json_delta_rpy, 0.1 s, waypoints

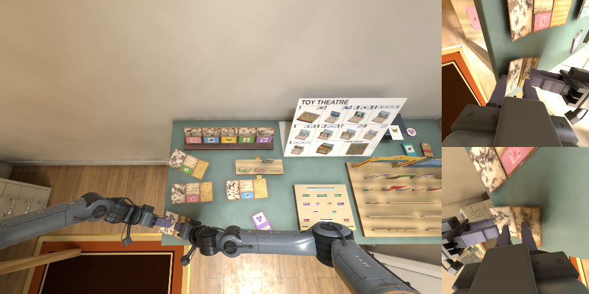R 195 166 31, 19 62 -77, -22 -73 -64, 26. L 213 233 35, -19 -62 -77, -22 -73 64, 36. Base. Head 0 69. Camera 216 0 890, 36 0 -93, 0 -100 0

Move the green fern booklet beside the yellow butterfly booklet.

{"right": {"position": {"x": -0.6, "y": -0.1, "z": 0.2}, "rotation": {"roll": -0.1, "pitch": -0.1, "yaw": -0.1}}, "left": {"position": {"x": 0.1, "y": 0.0, "z": 0.1}, "rotation": {"roll": 0.3, "pitch": -0.5, "yaw": -0.1}}, "base": {"forward": 0.4, "left": -0.6, "turn_left": 0.0}, "head": {"pan": -0.8, "tilt": 0.0}}
